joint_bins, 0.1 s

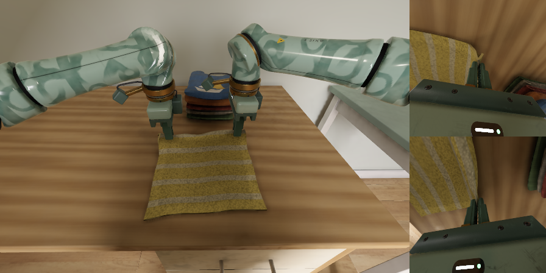R joints 126 17 -101 73 -109 106 -72, 640 -92 864, 2 0 -100, 100 4 2, 5. L joints 118 22 -87 83 130 -115 11, 626 98 864, 8 0 -100, 100 5 8, 4. Torso joints 124. Base. Head 0 40. Camera 260 0 1161, 77 0 -64, 0 -100 0

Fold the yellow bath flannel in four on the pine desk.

132 133 130 142 127 128 136 10 132 132 127 141 129 129 136 9 128 128 128 128 128 128
